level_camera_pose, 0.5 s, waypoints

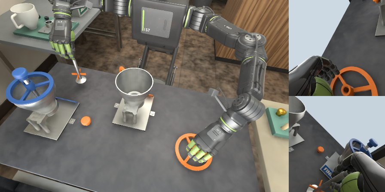R -283 437 546, 1 100 -7, -2 -7 -100, 5, tips 15 36 124, 21 59 126, 4 53 125, -12 51 122, -28 52 109. L 219 564 213, -1 100 1, 83 1 56, 50, tips 15 -14 124, 21 -80 125, 4 -79 125, -13 -80 122, -27 -82 109. Base. Camera 632, 4 79 61, 100 -5 0
R429609387501600493498493400005t500500500i500500500m500500500r500500500l500500500 L555641303499600501583501556050t500500500i500500500m500500500r500500500l500500500 B500500500

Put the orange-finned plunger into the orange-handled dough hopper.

R447587378501600492501492400000t502514496i499490497m500499499r500501500 Lt500500501l500499500
